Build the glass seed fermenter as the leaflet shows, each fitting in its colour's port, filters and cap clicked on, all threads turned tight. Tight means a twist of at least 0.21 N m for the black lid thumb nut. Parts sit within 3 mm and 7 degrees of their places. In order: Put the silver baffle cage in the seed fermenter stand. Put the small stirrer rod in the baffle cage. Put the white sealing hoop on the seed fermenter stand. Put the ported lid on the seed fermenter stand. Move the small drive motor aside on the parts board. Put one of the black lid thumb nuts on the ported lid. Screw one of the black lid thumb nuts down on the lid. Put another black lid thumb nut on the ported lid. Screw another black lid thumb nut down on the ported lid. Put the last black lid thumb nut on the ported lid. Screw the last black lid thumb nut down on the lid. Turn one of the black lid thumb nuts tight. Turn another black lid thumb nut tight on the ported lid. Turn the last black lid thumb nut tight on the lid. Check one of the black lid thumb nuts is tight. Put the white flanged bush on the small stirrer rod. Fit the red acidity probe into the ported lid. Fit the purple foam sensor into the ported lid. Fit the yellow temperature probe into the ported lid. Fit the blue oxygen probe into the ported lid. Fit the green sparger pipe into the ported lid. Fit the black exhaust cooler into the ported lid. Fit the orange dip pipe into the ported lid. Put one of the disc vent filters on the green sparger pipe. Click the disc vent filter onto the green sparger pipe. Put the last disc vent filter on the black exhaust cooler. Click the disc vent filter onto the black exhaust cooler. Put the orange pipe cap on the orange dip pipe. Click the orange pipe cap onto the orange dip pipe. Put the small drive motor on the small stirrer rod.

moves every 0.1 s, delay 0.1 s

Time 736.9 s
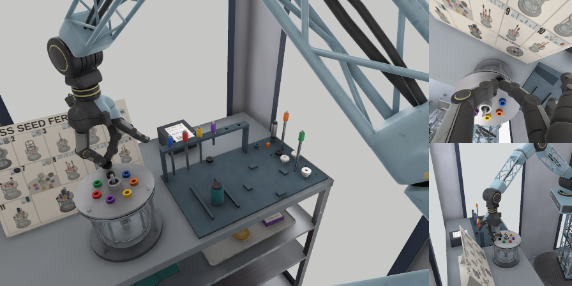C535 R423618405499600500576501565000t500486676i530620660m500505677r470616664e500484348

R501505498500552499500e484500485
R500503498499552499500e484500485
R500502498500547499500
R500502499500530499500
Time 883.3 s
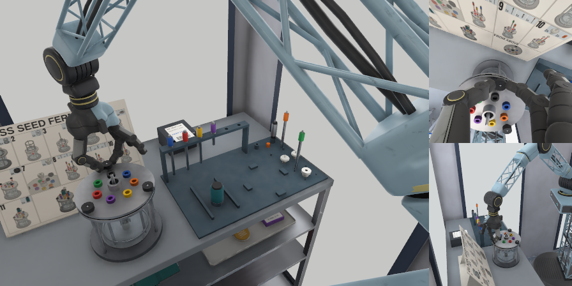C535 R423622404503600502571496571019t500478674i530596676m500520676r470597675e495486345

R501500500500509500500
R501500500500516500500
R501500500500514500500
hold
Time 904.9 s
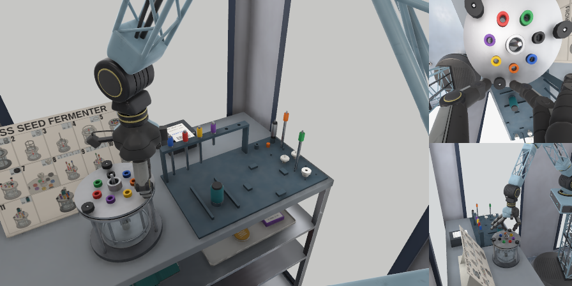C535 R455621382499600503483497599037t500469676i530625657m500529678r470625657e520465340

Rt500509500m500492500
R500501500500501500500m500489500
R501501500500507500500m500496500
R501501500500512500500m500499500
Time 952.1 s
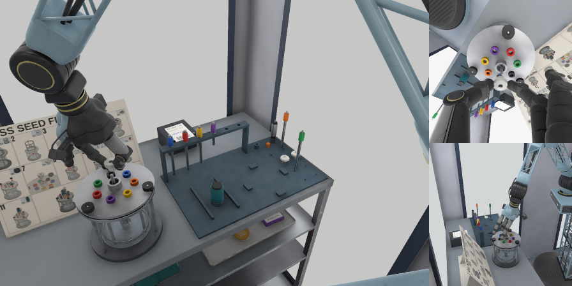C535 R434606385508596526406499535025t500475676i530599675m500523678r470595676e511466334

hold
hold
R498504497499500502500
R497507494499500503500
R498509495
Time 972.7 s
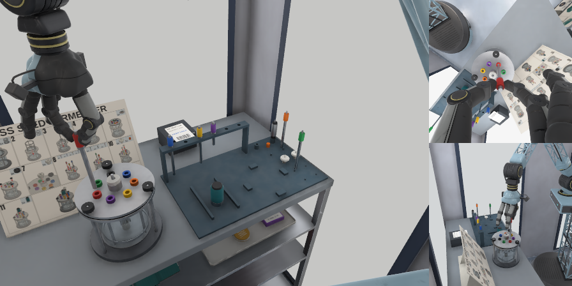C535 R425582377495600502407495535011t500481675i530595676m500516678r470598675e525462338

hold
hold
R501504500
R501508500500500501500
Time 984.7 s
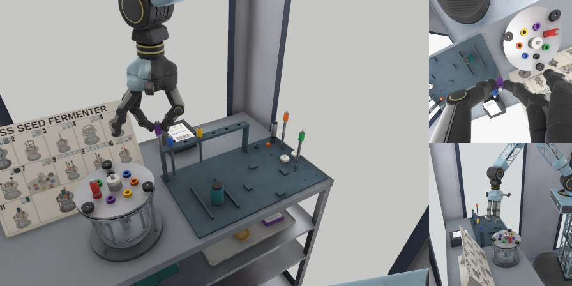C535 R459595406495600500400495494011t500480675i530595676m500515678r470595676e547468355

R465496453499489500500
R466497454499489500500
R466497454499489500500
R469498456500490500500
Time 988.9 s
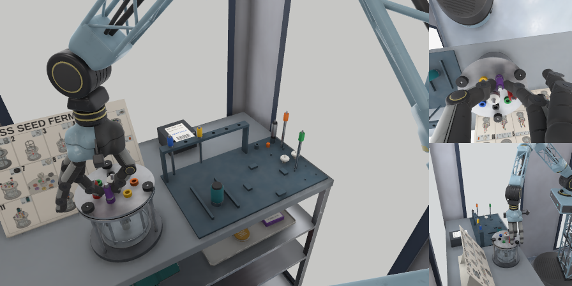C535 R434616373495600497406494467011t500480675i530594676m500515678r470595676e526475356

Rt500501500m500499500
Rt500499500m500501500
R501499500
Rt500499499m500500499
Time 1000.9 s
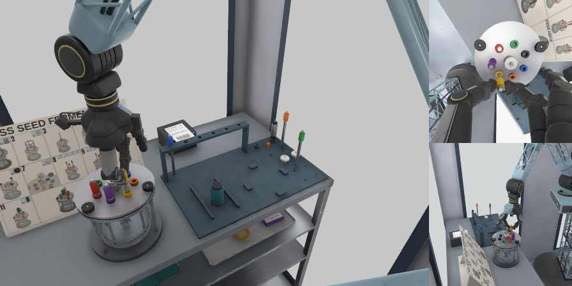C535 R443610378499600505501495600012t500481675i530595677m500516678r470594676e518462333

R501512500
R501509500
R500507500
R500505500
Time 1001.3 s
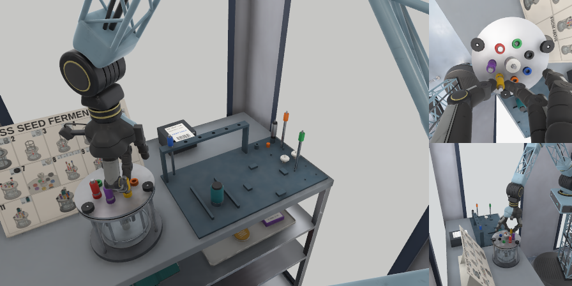C535 R443615378499600505501495600012t500481675i530595677m500516678r470594676e515464335

R500502500
hold
hold
Rt500507497m500489496
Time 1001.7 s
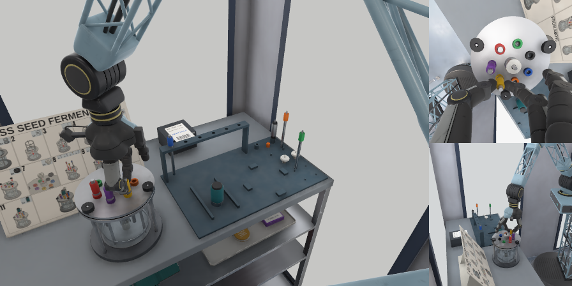C535 R443616378499600505501495600012t500481675i530595677m500516678r470594676e515465335

Rt500501500m500499500
Rt500499500m500501500
Rt500499500
Rt500499500m500500499
Rt500499500i500502499m500501500r500502499
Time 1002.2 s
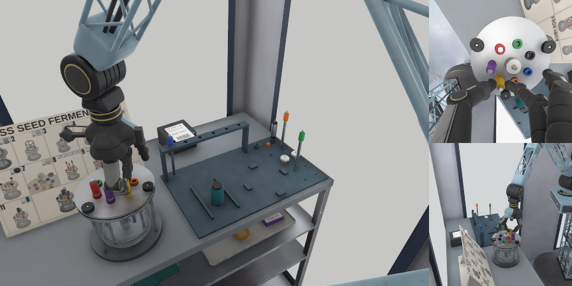C535 R443616378499600505501495600016t500480676i530595677m500518678r470594676e515465335

Rt500495500i500504498m500505500r500504498
Rt500493500i500516491m500506500r500516491
Rt500494500i500518489m500505500r500520489
Rt500497500i500518489m500502500r500517490
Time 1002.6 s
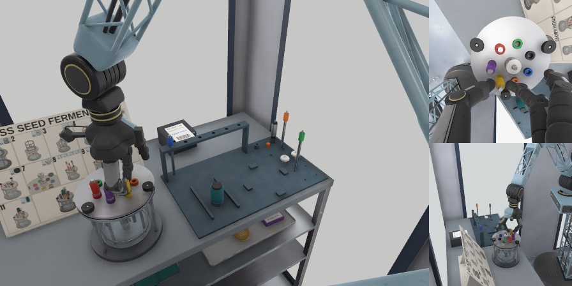C535 R443616378499600505501495600022t500476676i530599674m500522678r470599674e515465335

Ri500515489r500515490
Rt500501500i500512491r500511492
hold
Ri500504496r500504496
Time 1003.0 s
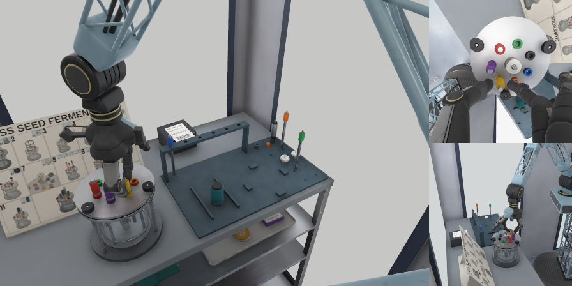C535 R443616378499600505501495600027t500473676i530620661m500524678r470620661e515465335

hold
R501491499t500498500i500501499m500502500
R501477498i500505496e512490492
R502465504501499500500i500505496e518487491
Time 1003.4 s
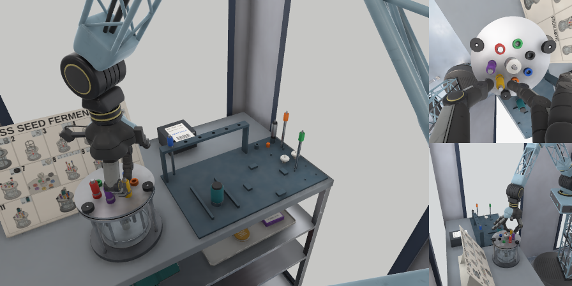C535 R443615378499600505501495600027t500474676i530620661m500524678r470624657e515464335

R506463516500496500500e520489496
R510473532500492500500e518496507
R514487546499489500500
R517498553499488500500
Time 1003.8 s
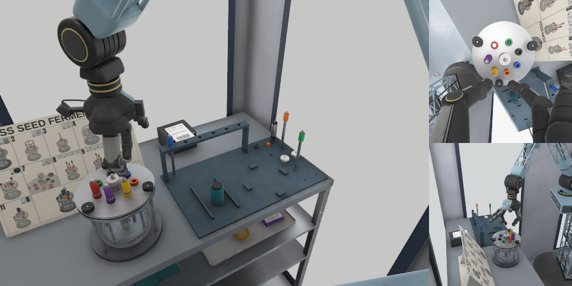C535 R445602384498600506496494600030t500472676i530624658m500526678r470624657e523460333

R517501556500487500500
R518501556500487500500
R517500556500487500500
R518501556501487500500
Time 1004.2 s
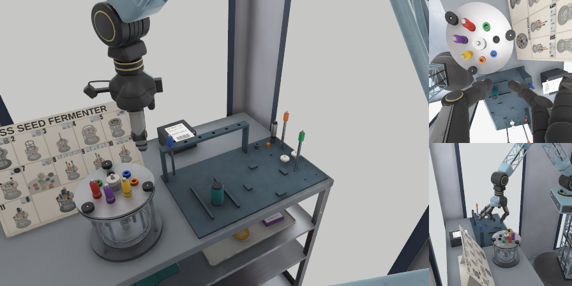C535 R452601405498600505478495597031t500472676i530623658m500526678r470624657e528466345

R517501556501486499500
R517504553501487500500
R516510550500488500500e512526532
R513520539500491500500
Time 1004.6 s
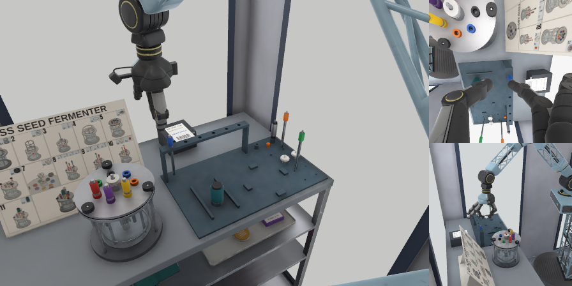C535 R459602431497600504457495590031t500472676i530623658m500526678r470624657e534477361

R507530523501495500500
R501532507501498500500
R499525500
R500516500
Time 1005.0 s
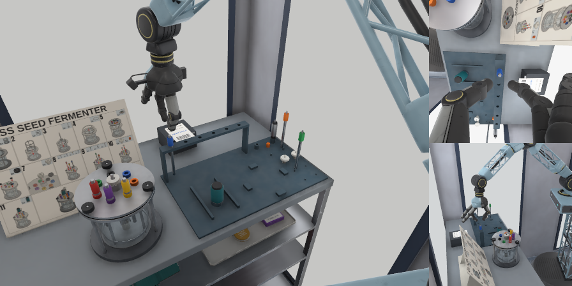C535 R462612439498600504451496587031t500472676i530623658m500526678r470624657e533484367

R501510500
R500506499
R500504499
hold
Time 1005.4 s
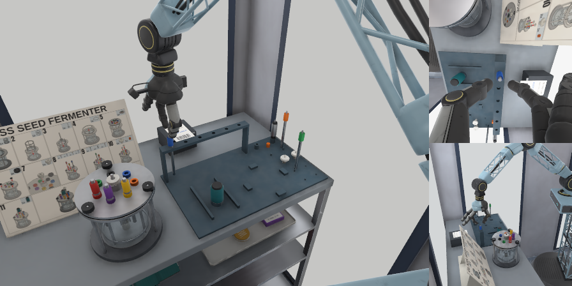C535 R462617439498600504451495587031t500472676i530623658m500526678r470624657e532486368

hold
hold
hold
R500509500
R500518499
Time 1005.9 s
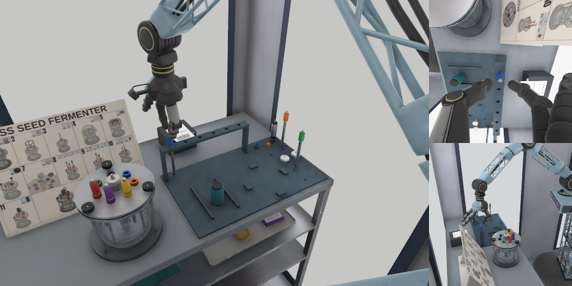C535 R462618439498600504451495587031t500472676i530623658m500526678r470624657e532486369

R501520499
R501514500
R501509500
R500507500
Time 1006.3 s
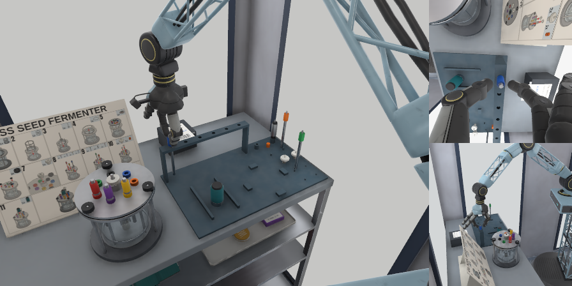C535 R462625439498600504451495587031t500472676i530623658m500526678r470624657e531489370

R500505500
R500502500
hold
hold
hold
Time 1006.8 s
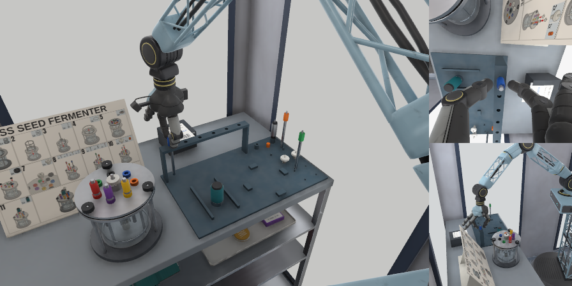C535 R462626439498600504451495587031t500472676i530623658m500526678r470624657e530490371

Rt500504500m500497500
Rt500505500m500495500
Rt500505500
Rt500505500m500495500
Rt500505500m500495500
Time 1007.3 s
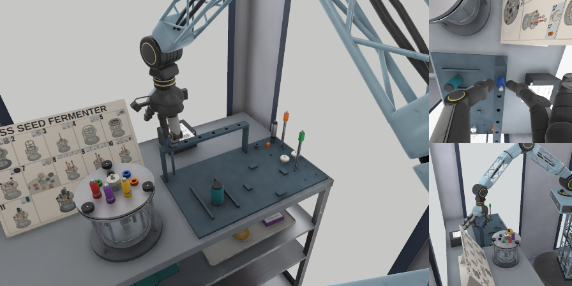C535 R462626439498600504451495587022t500476676i530623658m500522678r470624657e530490371

Rt500505500m500495500
Rt500505500m500495500
Rt500502499m500497499
Rt500507497i500499501m500489495r500497503
Rt500512495i500495504m500481492r500494505
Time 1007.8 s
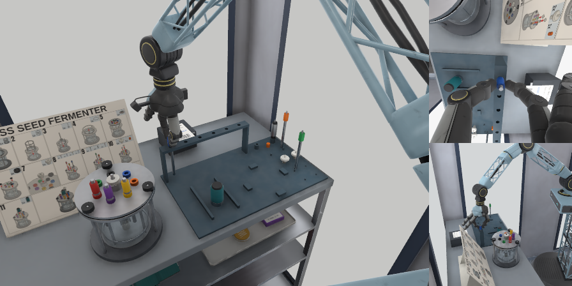C535 R462626439498600504451495587015t500480676i530623658m500518679r470624657e530490371

R500494500t500514494i500491507m500479490r500493506
R500484500i500491507m500479491r500492506
R500471500i500492506r500492506
R501462500i500492505r500492506
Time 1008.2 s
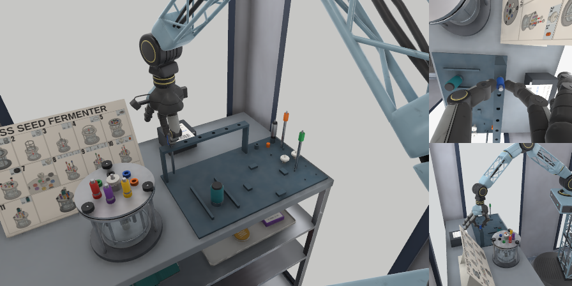C535 R462622439498600504451495587012t500481675i530615665m500517677r470617663e531487369

R500456500i500492505r500492505e511482488
R500455500i500492505r500492505
R500455499i500492505r500492505
R499455497500499500500i500492504r500492505
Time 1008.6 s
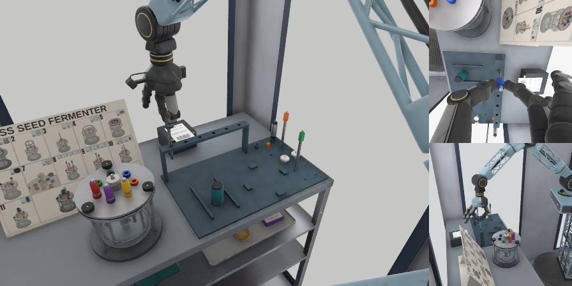C535 R462605439497600505451495587012t500481675i530606671m500517677r470607670e535479364

R493460487500494500500r500492504
R484469473500487500500i500496502r500492504
R478478460499481500500i500495502r500493503
R474481454499479500500
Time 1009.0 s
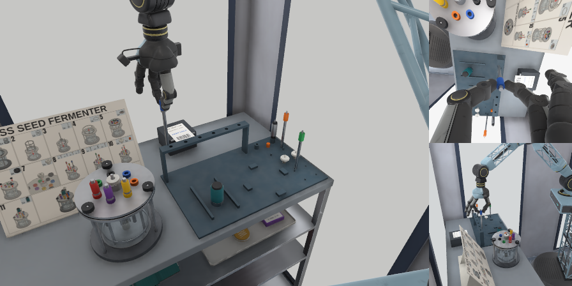C535 R459591434497600505444494583012t500481675i530599675m500517677r470599674e536474358

R475481453500479500500
R475481453500479500500
R475481454499478499500
R476482456499479499500e500491488
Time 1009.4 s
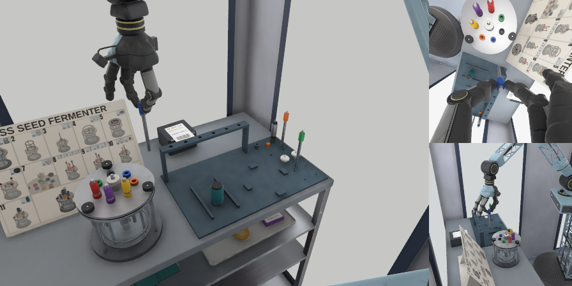C535 R447583412496600504420494560012t500481675i530595676m500517677r470595676e536466348

R479485461499482500500
R482490467499485500500
R488498477499489500500
R493508488
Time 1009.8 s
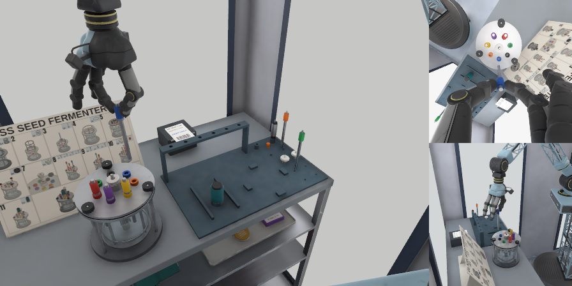C535 R439577397496600502408495538012t500481675i530594676m500517677r470595676e535463345

R499512497
R501510500
R500505500
R500503500
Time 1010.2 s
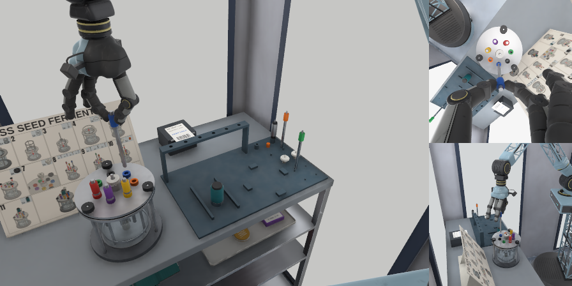C535 R438582396496600501407496536012t500481675i530594676m500517677r470595676e534464346

hold
hold
R501500500
hold
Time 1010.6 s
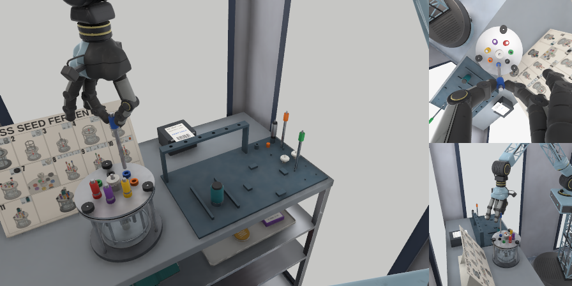C535 R438582395496600501407495536012t500481675i530594676m500517677r470595676e534465346

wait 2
R501504500500500501500
R502508500
R502509500500500501500
R501507500
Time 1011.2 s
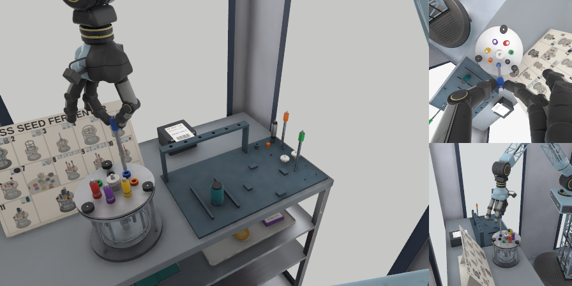C535 R439584396495600501407495536012t500481675i530594676m500517677r470595676e535465347

R501506499
R501506499
R500504500
R500502500
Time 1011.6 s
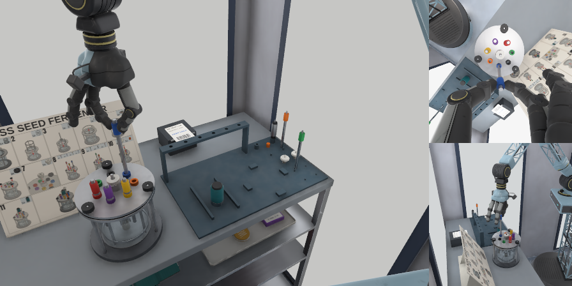C535 R439587395494600501407494536012t500481675i530594676m500517677r470595676e534465347

hold
R500500500
hold
hold
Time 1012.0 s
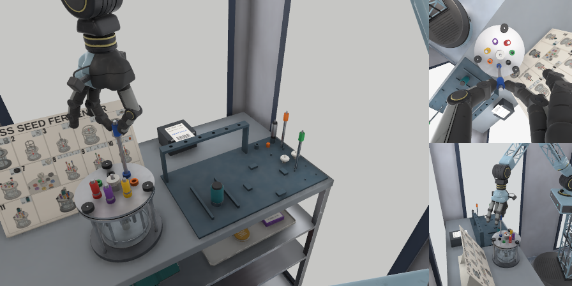C535 R439587395494600501407494536012t500481675i530594676m500517677r470595676e534466348

R500507500
R501515500
R501523500
R500526500
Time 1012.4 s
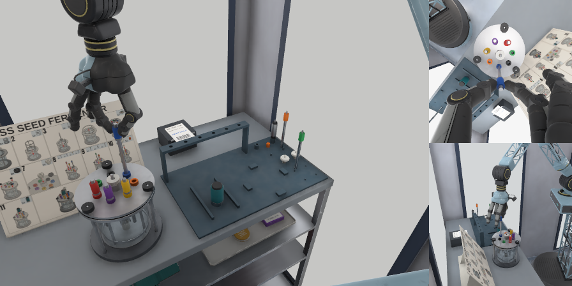C535 R439590395494600501407494536012t500481675i530594676m500517677r470595676e533467349

R500528499
R501529499
R500528500
R500527499
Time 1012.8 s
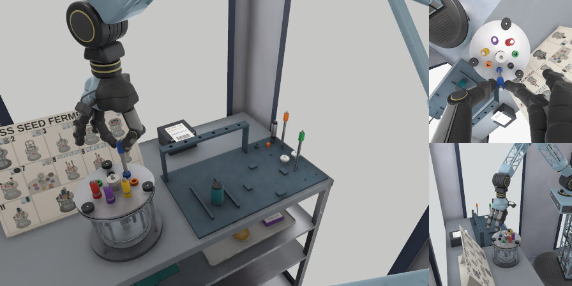C535 R439603395495600501407495536012t500481675i530594676m500517677r470595676e529472353

R501524500e496511511
R501520500e498509509
R501515500e498507506
R500510500e497504503
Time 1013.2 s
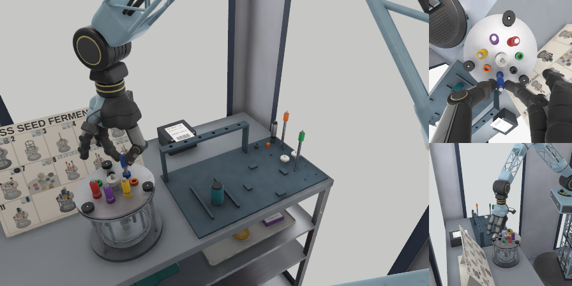C535 R439612396494600501407494536012t500481675i530594676m500517677r470595676e528475356

R500507500e498503502
R501506500e498502502
R501504499e499501501
R500502499e499500501
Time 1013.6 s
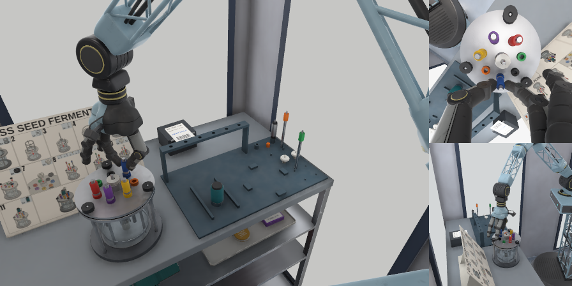C535 R439615396494600501407494536012t500481675i530594676m500517677r470595676e527477358

hold
hold
R501500500
hold
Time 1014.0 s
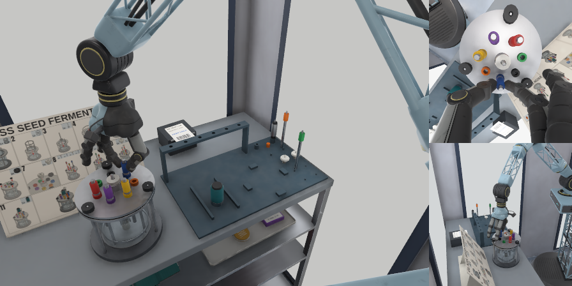C535 R439616395494600501407494536012t500481675i530594676m500517677r470595676e527477358

Rt500510496m500484494
Rt500503499m500494498
Rt500499500m500501500
hold
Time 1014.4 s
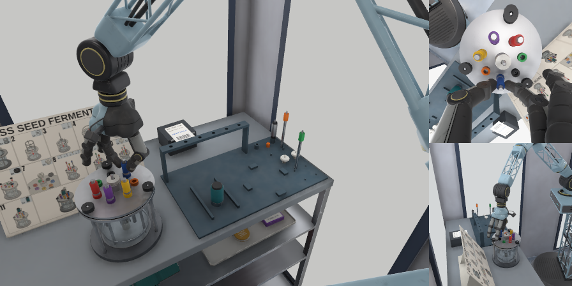C535 R439616395494600501407494536013t500481675i530594676m500517678r470595676e527477358

Rt500499500
Rt500499500m500500499
R500499500t500497500m500502500
Rt500494500i500510495m500505500r500510495
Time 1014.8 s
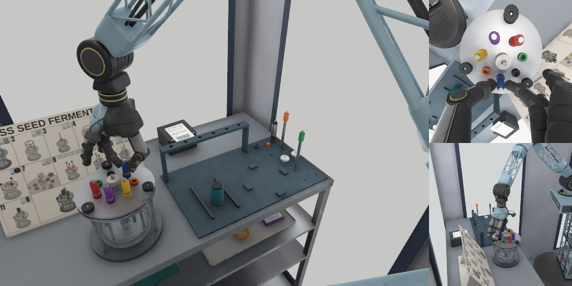C535 R439616395494600501407494536017t500479676i530594676m500519677r470595676e527477358

Ri500519489m500505500r500517491
Ri500520489m500503500r500517491
Ri500519487r500516490
Ri500513491r500514490
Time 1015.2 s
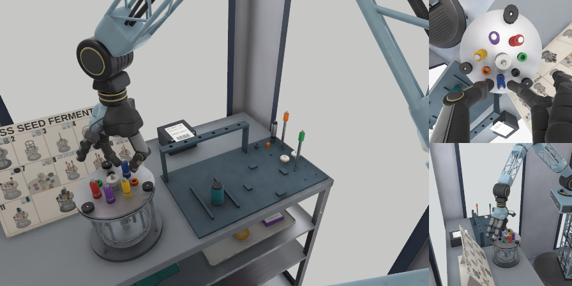C535 R439616396494600501407494536026t500474676i530613666m500524678r470611668e527477358

Ri500509493r500511491
Rr500507494
Ri500502498r500503497
R500498500t500498500m500502500
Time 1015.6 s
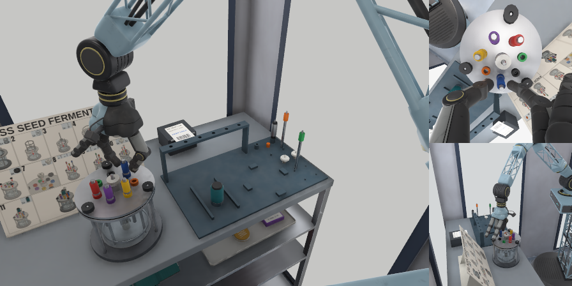C535 R439616396494600501407494536027t500474676i530623658m500524678r470621661e527477358

R501484500i500502498r500505496
R504469500t500499500
R514462504i500504496
R526467509500501500500r500501499
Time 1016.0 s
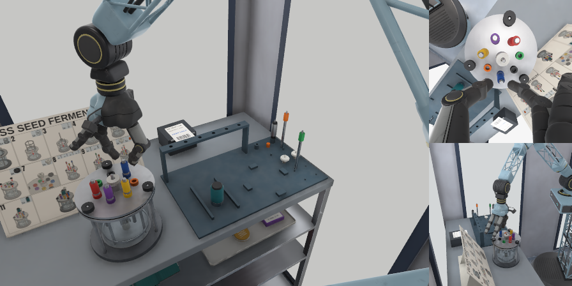C535 R441606396494600502407494536030t500472676i530622659m500526678r470625657e531472354

R540481515500501500500
R549494519501502500500i500504496
R555501520501502499500
R555502521501502499500
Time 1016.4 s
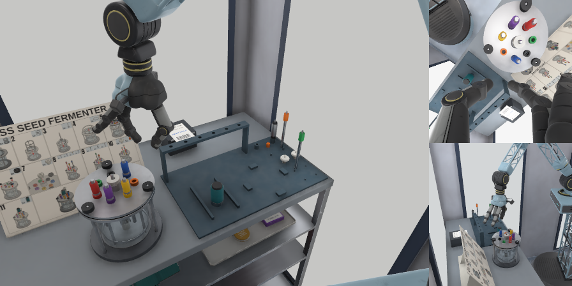C535 R457601402494600503407493537030t500472676i530622660m500526678r470625657e540466352

R555501521501502499500
R555501521501503499500
R555501521e530496498
R555502521501502499500
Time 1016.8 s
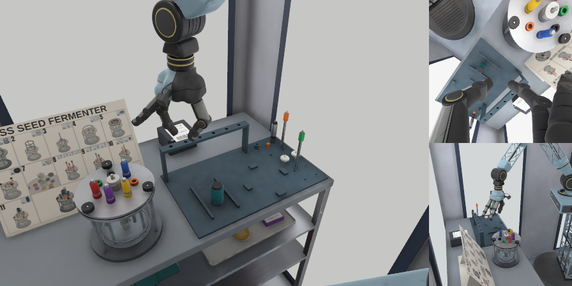C535 R482602412495600505409494540030t500472676i530622660m500526678r470625657e555462350

R556502521501502499500
R555501520501502499500
R555501520501502499500
R555501521501503499500
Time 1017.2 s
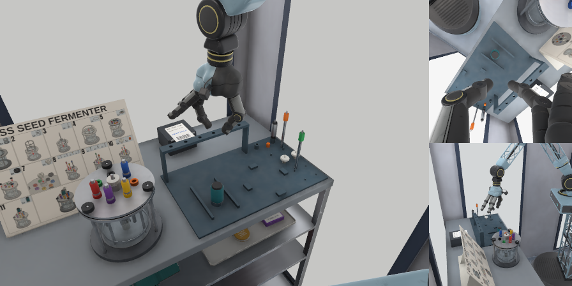C535 R504603420496600506410494543030t500472676i530622660m500526678r470625657e566461348

R555501521501503499500
R555501520501502499500
R555502520501502499500e526503501
R555502520501502499500e526504501
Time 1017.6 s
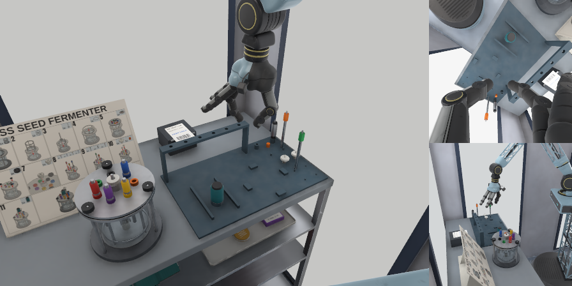C535 R524603428497600507411494545030t500472676i530622660m500526678r470625657e573461348

R555502521501502499500e525504501
R554501521501502499500e523504501
R555501521501503499500e523505501
R555503520501503499500e522507502
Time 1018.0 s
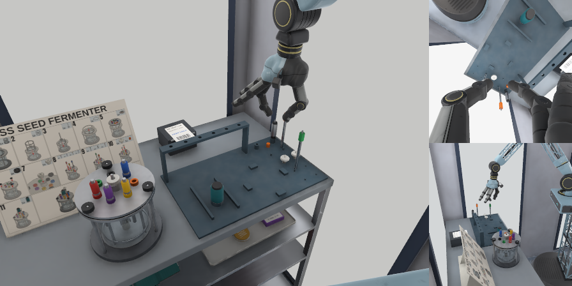C535 R546604437498600508412494548030t500472676i530622660m500526678r470625657e584463349

R552507520501502499500e522509505
R546513519501502499500e520512509
R531524515501501499500e513515514
R515533509e506517517
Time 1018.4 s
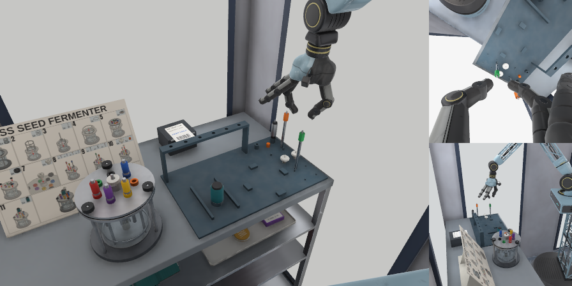C535 R567609445499600509414494551030t500472676i530622660m500526678r470625657e594469353

R504530504501500499500e501514516
R500521502
R500513501
R500508501
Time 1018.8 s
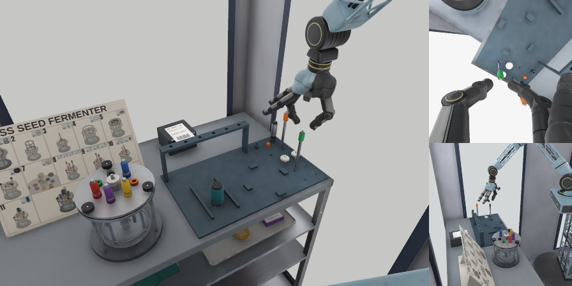C535 R568618447500600510414495551030t500472676i530622660m500526678r470625657e595473357

R499505501
R500503500
hold
hold
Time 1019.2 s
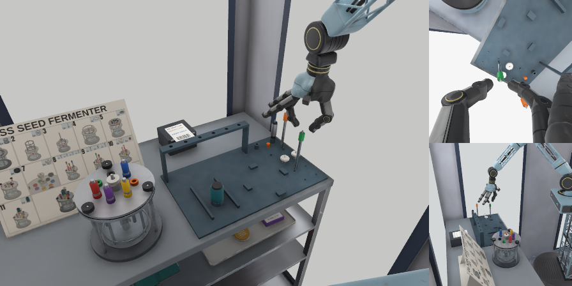C535 R568620447500599510414495551030t500472676i530622660m500526678r470625657e594474359

hold
R500509501
R501517502
R501520503
R501514502
